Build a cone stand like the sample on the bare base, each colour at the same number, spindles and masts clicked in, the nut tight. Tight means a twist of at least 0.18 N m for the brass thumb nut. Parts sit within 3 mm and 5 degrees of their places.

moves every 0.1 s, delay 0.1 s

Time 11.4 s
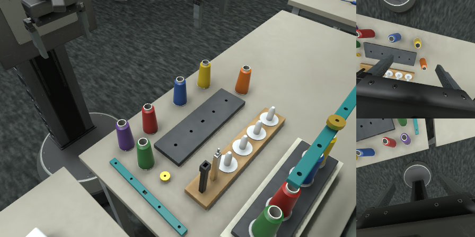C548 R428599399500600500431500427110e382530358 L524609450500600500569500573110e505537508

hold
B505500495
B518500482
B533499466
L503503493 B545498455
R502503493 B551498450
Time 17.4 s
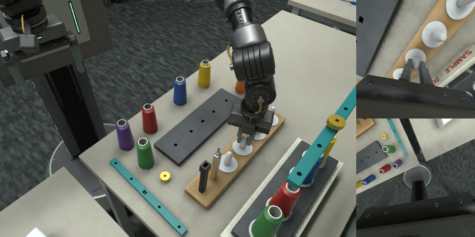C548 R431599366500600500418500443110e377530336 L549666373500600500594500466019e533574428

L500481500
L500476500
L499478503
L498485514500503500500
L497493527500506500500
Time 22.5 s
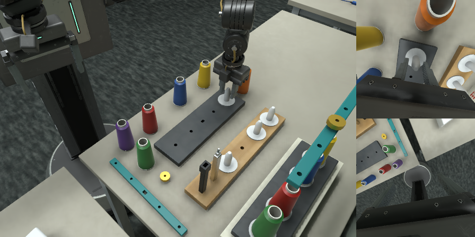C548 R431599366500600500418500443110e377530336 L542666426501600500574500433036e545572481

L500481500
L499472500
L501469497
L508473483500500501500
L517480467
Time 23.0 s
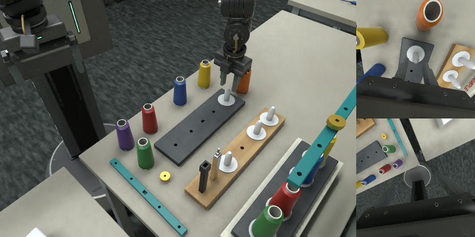C548 R431599366500600500418500443110e377530336 L543656426501600500574500433036e544568483

L522487457500500501500e496485458
L524492453
L524495454
L523496454
L523500457
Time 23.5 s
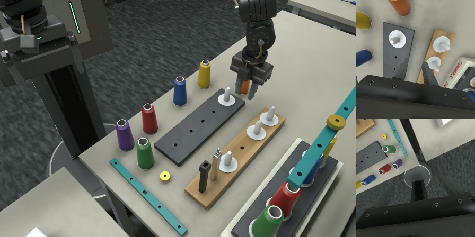C548 R431599366500600500418500443110e377530336 L553650405499600500574501433036e542562463

L521504459
L516509470
L509511482
L504508493
hold
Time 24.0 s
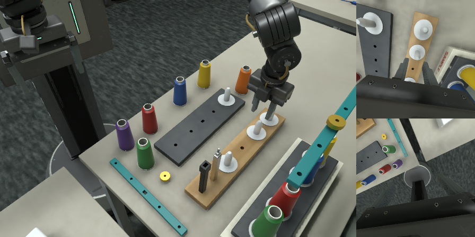C548 R431599366500600500418500443110e377530336 L562652388499600500574501433036e537566442

hold
L500499500
hold
L501504500
L501513500500501499500
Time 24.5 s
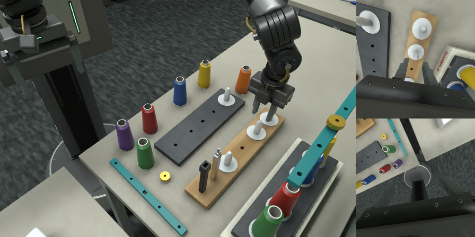C548 R431599366500600500418500443110e377530336 L562653388499600500574500433036e537566441

L501521500
L501526500
L500525500
L500519500
L500511500
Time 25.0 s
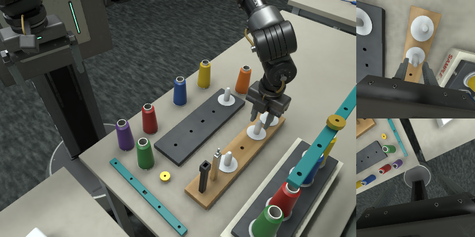C548 R431599366500600500418500443110e377530336 L562663388500600500574500432036e539572440

hold
hold
hold
L500500500500500500472
hold
hold
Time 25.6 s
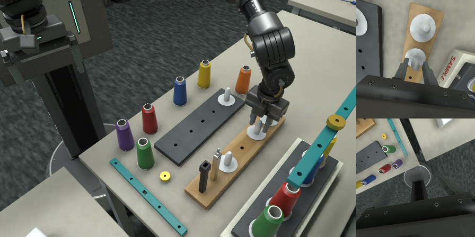C548 R431599366500600500418500443110e377530336 L563666388500600500574500432036e539574440

hold
hold
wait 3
L499490500
L499481500
L500476500
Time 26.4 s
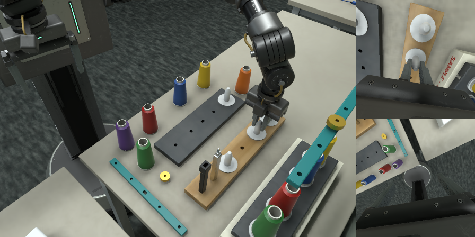C548 R431599366500600500418500443110e377530336 L562665388500600500573500432020e539573440

L497479500
L485485497
L471493495
L463497493
L461497493
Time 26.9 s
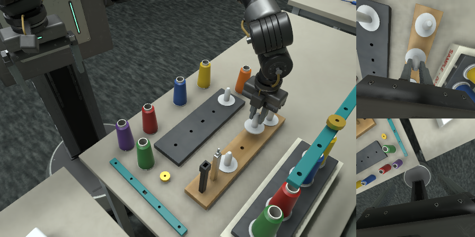C548 R431599366500600500418500443110e377530336 L557656386500600500574500432020e538568442

L456498492
L450499491
L447501491
L446501490
L446502490e492497483
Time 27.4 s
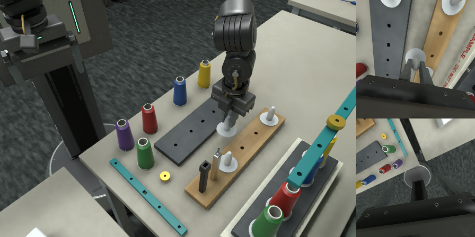C548 R431599366500600500418500443110e377530336 L534655383501600500574499432020e537567440

L447503490e487490478
L447505491e484489475
L448506491
L456509492
L466511494
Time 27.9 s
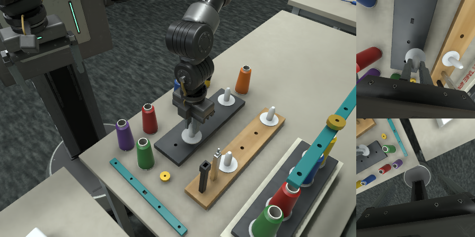C548 R431599366500600500418500443110e377530336 L507657378501600500574499432020e531564429

L480510496
L491507499
L498503500
L499501500
hold
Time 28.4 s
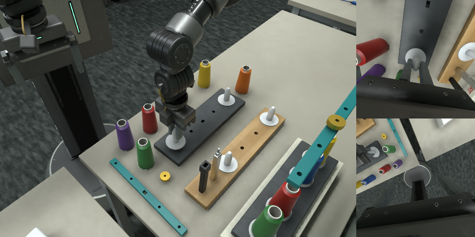C548 R431599366500600500418500443110e377530336 L497662376500600500574500432020e528568423

hold
L500500500
L500502501
L500504501
L500505501
L500506500
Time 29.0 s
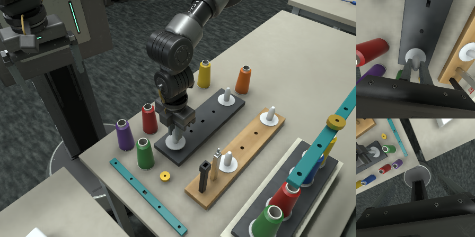C548 R431599366500600500418500443110e377530336 L497662376500600500574500432020e528568422

L500506500
L500506500
L500505500499500500500
L499506500
L499506500
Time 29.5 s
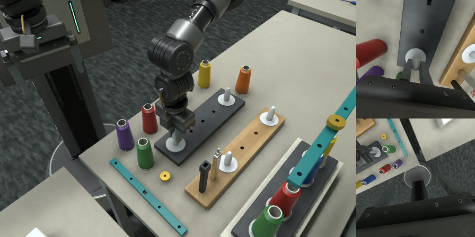C548 R431599366500600500418500443110e377530336 L497665376500600500574500432020e528570422

L499506500
L500499499
hold
hold
hold
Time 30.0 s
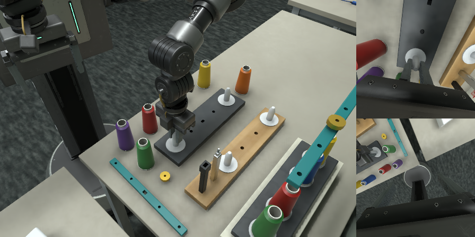C548 R431599366500600500418500443110e377530336 L497666376500600500574500432020e528571422

hold
hold
L499498499
hold
hold
L499499499500500500517
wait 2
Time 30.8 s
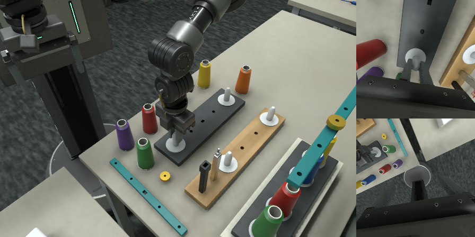C548 R431599366500600500418500443110e377530336 L497666376500600500574500432020e528571422

hold
hold
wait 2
L500498501
L500489500
L500477500
